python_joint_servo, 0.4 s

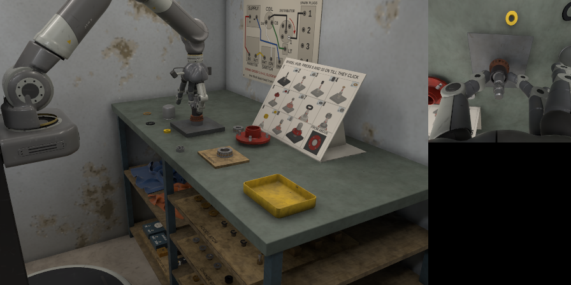R joints 1 37 19 88 -32 67 -83, 653 128 92, 0 0 -100, 7 100 0, 32, tips 0 -30 175, 30 110 168, 0 25 178, -30 109 169. Torso joints 659. Base. Camera -48 -1168 484, 48 80 -35, 85 -52 -1
arm.servo_j([0.025, 0.649, 0.338, 1.539, -0.559, 1.168, -1.443])
arm.gripper.move(0.032)
arm.move_thumb(0.000, -0.030, 0.175)
arm.move_index(0.030, 0.110, 0.168)
arm.move_middle(0.000, 0.025, 0.178)
arm.move_ring(-0.030, 0.109, 0.169)
torso.move(0.659)
base.move(0.000, 0.000, 0.000)

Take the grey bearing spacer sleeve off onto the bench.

arm.servo_j([0.035, 0.563, 0.350, 1.493, -0.575, 1.322, -1.530])
arm.gripper.move(0.017)
arm.move_thumb(0.000, -0.016, 0.171)
arm.move_index(0.030, 0.097, 0.175)
arm.move_middle(0.000, 0.002, 0.170)
arm.move_ring(-0.030, 0.107, 0.170)
